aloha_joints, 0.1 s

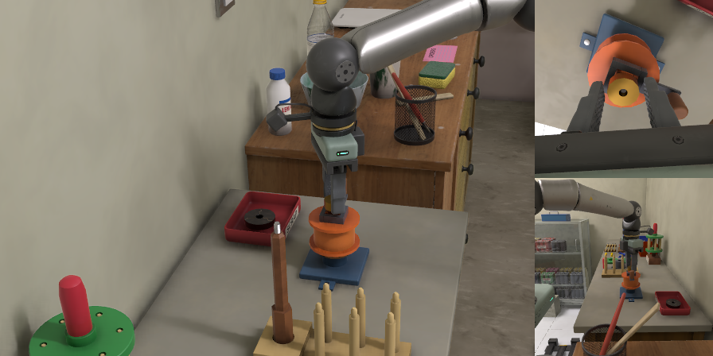R joints 49 47 83 99 -47 79 -164, 535 34 889, 1 0 -100, 44 -90 0, 40. Torso joints 345. Camera 293 1104 1518, 27 -84 -47, -96 -28 -5
[0.862, 0.814, 1.457, 1.720, -0.828, 1.381, -2.855, 0.36, 0.345]

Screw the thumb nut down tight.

[0.864, 0.829, 1.471, 1.721, -0.843, 1.391, -2.938, 0.36, 0.345]
